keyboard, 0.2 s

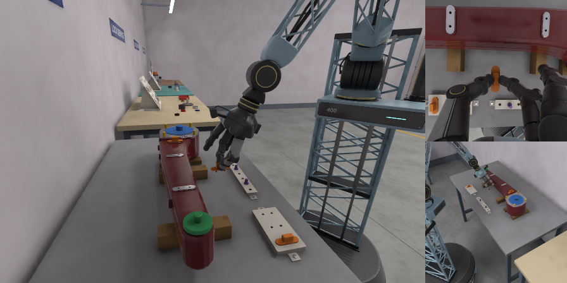R 32 286 604, -38 93 -1, -21 -8 97, 5, tips 0 -15 175, 30 95 177, 0 13 177, -30 96 176. Camera 441, 0 34 94, 100 -1 0

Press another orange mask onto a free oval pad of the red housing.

> a36 r16 w29 x5
